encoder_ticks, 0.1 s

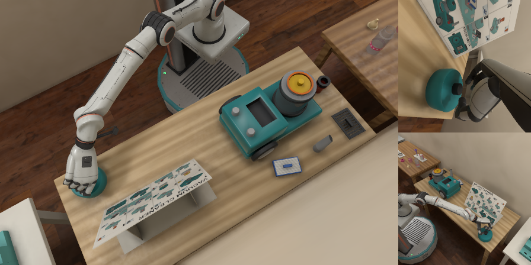R joints 81 58 43 9 32 -85, 211 -920 81, -33 -55 -76, 86 -51 -1, 28, tips 23 32 155, 23 101 157, 9 62 105, -14 57 93, -30 55 84. Torso joints 320. Base. Camera 715 -697 1133, -26 22 -94, 73 69 -4
2972,2713,2539,2152,2412,1086,28,23,32,155,23,101,157,9,62,105,-14,57,93,-30,55,84,320,0,0,2048

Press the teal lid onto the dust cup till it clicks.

2972,2715,2562,2175,2384,1076,29,23,32,155,23,101,157,9,62,105,-14,56,93,-30,56,85,320,0,0,2048
